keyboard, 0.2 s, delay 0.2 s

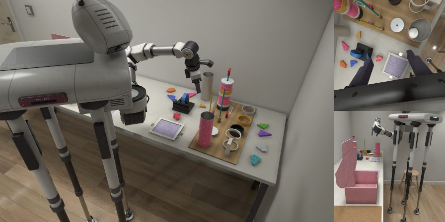R 160 656 1065, 24 96 17, 11 14 -98, 74. Base. Camera 1003, 0 61 79, 100 0 0

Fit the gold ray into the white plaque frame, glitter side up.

> a15 f24 w25 q5
